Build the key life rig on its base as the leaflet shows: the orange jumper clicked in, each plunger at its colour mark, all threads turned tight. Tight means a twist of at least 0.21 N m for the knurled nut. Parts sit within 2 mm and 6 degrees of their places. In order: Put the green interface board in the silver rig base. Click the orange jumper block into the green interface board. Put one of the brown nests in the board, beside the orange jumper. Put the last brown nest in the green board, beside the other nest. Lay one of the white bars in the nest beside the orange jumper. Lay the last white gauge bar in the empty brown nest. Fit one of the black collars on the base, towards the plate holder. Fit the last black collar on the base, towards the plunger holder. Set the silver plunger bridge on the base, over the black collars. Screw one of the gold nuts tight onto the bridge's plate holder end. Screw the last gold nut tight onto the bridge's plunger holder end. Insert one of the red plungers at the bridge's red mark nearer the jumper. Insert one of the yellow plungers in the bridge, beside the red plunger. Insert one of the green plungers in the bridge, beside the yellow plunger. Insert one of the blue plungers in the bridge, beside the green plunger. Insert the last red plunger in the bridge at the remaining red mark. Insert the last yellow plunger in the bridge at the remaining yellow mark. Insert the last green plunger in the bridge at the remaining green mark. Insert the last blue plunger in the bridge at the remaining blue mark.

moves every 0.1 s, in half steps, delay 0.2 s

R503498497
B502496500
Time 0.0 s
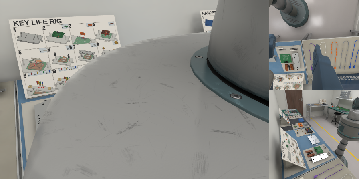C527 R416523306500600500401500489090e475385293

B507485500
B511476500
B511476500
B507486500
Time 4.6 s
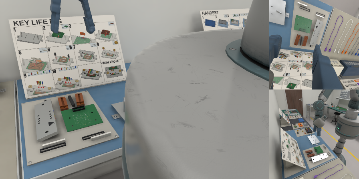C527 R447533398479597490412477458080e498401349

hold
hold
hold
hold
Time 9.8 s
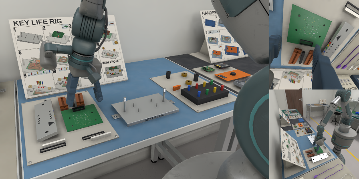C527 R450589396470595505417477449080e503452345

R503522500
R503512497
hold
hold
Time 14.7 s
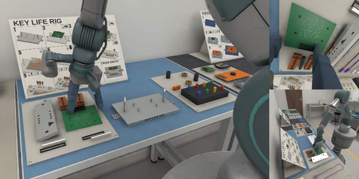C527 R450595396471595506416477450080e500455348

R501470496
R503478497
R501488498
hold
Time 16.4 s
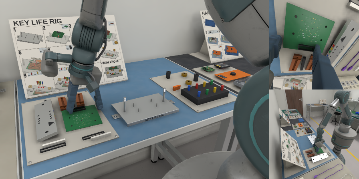C527 R449595396470595505413475456080e500455349

hold
hold
hold
hold
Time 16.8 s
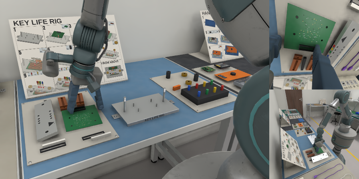C527 R450595397469595506414475456080e500455349

hold
hold
R501498498500500500494
hold
hold
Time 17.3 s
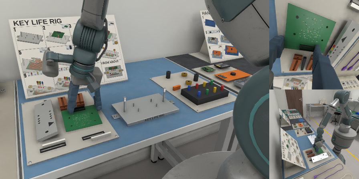C527 R449595397469595506414475456074e500455349

R504478498
R512458502
R534442512497500500500
R559438522494498498500
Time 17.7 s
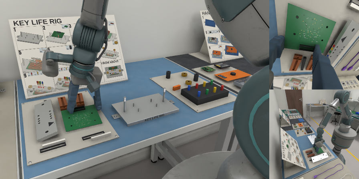C527 R449595397470595506414475456074e501455348

R579438530493498497500
R586444534494498495500
R592450536494498495500
R596458537492498494500
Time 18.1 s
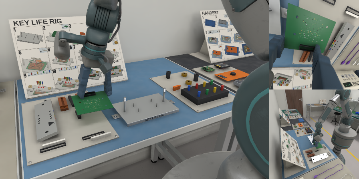C527 R461582401470595503414474456074e510448345

R599470539492498494500
R599486539492498494500
R596514537491498495500
R586542534491498495500
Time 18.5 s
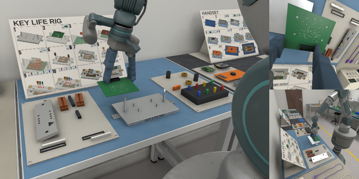C527 R481573409473596498413475457074e521445346

R562570525494498495500
R537582512497500495500
R516572503498500496500
R506548499
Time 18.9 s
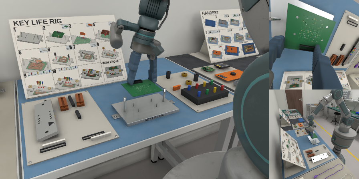C527 R498581416476597491413475457074e528451356

R503522497
hold
R501498498
hold
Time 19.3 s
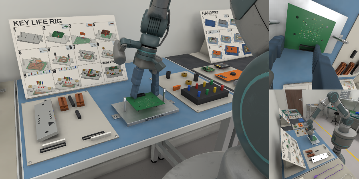C527 R500593417478597490413476457074e527458363

hold
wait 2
R498496499
hold
hold
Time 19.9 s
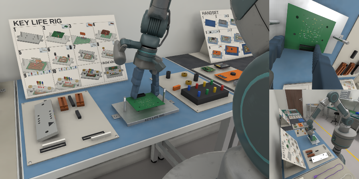C527 R501593417478597490413476457074e527458363

hold
R498502499500498500500
R496504499
R497506500500498500500
R500506500
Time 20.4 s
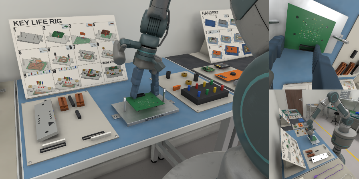C527 R500593417478597490413476457074e527458363

R501504498
hold
hold
R501502498504500495500
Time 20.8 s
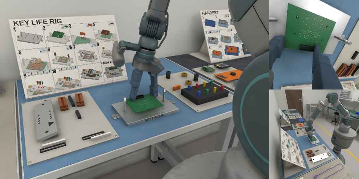C527 R500595417478597490414476456074e526459364

R501506498506500489500
R498504499505500491500
hold
R501496498
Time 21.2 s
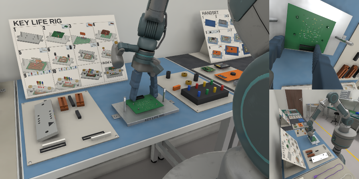C527 R500596417482598492413480456074e525459364

hold
hold
R501498498
R501498498500500500510
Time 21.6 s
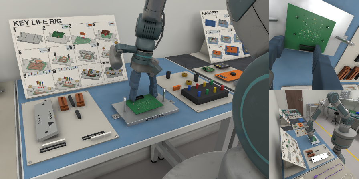C527 R499596417483598492412481455074e525459363

R501498498500500500505
hold
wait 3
R500478497
R503460500500498500464
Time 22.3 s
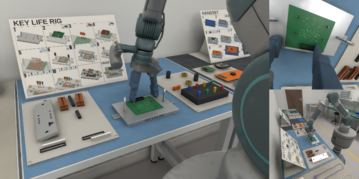C527 R500596417483598492412481455079e525459363

R529456515501496498500
R559466535501494498500
R581478550501490498500
R592488554500486497500
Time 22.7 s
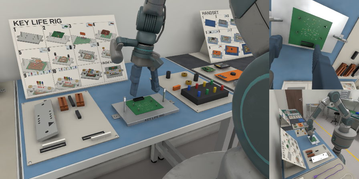C527 R502590418484598493413482454074e526456361

R596492557500486497500
R596496560503486497500
R593502557503486497500
R587506552503488497500
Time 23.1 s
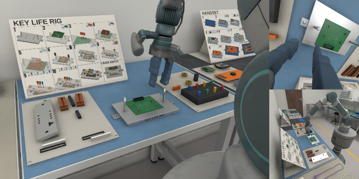C527 R518587429485599491417483447043e536459365

R565512540503490497500
R541514523
R518510509
hold
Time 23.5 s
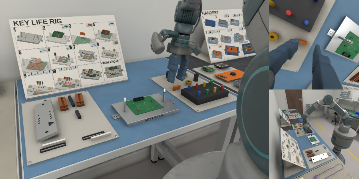C527 R538588441488599491422485439043e544466371

hold
hold
hold
hold
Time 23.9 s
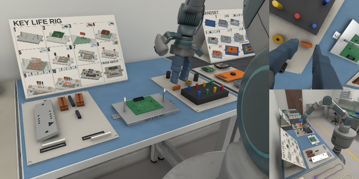C527 R541590443488599492422485439043e546468373

R497498497
hold
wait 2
R499510502500506500500
R498526506500512500500
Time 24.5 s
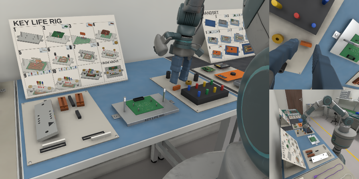C527 R541590443488599492422486439043e545468373

R497532503500510500500
R499526502
R501516498
R503504500
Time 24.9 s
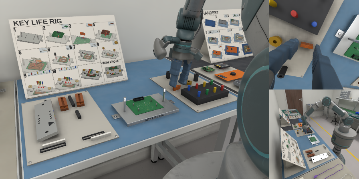C527 R540595444488599492419485443043e545471375

hold
hold
R498498499500500500485
hold
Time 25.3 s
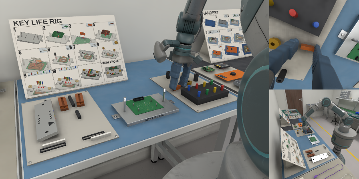C527 R541597444488599492419485443043e546473376

hold
hold
hold
hold
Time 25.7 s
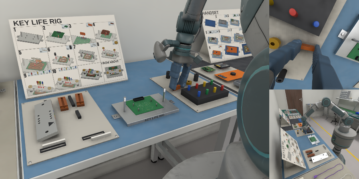C527 R541597444488599492419485443035e546473376

R500496497500500500493
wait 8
R495480496
R486464489500502500500
R458460469500504500500
R431468452500506500500
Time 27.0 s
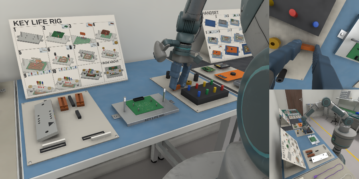C527 R540596444488599492419485443035e546472375

R413474442500508500500
R410480440500508500500
R408486439499508502500
R411490438499510502500
